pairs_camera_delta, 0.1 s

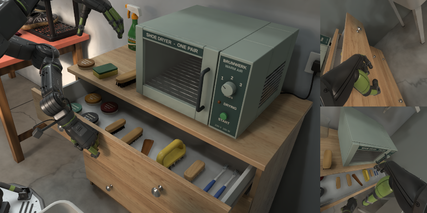R -181 -223 894, -4 83 55, 99 -3 11, 96, tips 15 -12 123, 21 106 124, 4 106 125, -13 107 122, -28 104 102. L -259 168 1069, 2 65 76, -86 -37 35, 22, tips 16 -21 106, 17 -73 108, 6 -44 74, -10 -40 65, -20 -38 58. Camera 773, 4 -83 -55

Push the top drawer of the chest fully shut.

R: position x=+2 y=+0 z=+2 rotation rx=-0.1 ry=+0.0 rz=+0.1 | L: position x=+35 y=-16 z=+45 rotation rx=+2.8 ry=+0.3 rz=-1.3 grip=+1 thumb thumb_x=-1 thumb_y=+0 thumb_z=+0 index index_x=-1 index_y=+0 index_z=+0 middle middle_x=+0 middle_y=+0 middle_z=+0 ring ring_x=+0 ring_y=-1 ring_z=+0 little little_x=-3 little_y=-1 little_z=+2
